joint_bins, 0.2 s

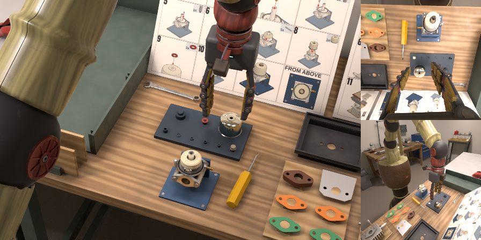R joints 18 44 -2 88 0 49 -16, 678 -215 108, -1 0 -100, 3 100 0, 62. Torso joints 246. Base. Camera -183 -324 947, 68 16 -71, 25 -97 2

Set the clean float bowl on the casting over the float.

129 142 127 112 130 131 134 120 128 128 128 128
